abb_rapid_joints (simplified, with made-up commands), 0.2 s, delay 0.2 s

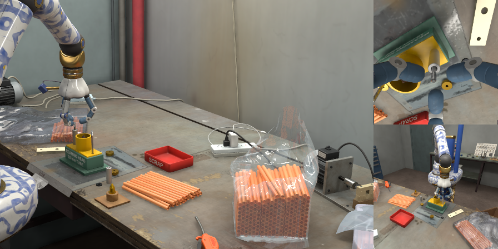R joints -20 34 14 94 -10 53 8, 483 254 122, 0 0 -100, 86 52 0, 27, tips 0 -22 132, 19 11 132, -18 11 133. Torso joints 480. Base. Camera -387 -1312 718, 61 72 -32, 77 -64 2
MoveAbsJ [-20.4,34.1,14.5,94.2,-10.0,53.3,7.6], v10, fine, tool0;
g_MoveTo 27.3;
Set_thumb [0.0,-21.9,132.3];
Set_index [18.9,10.7,132.3];
Set_middle [-18.4,10.7,132.7];
Set_torso [480.2];
Set_base [0.0,0.0,0.0];

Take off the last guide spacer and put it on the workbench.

MoveAbsJ [-21.4,39.2,13.1,96.4,-11.6,45.9,8.8], v150, fine, tool0;
g_MoveTo 27.2;
Set_thumb [0.0,-21.9,131.9];
Set_index [18.7,10.7,132.3];
Set_middle [-18.6,10.9,132.8];
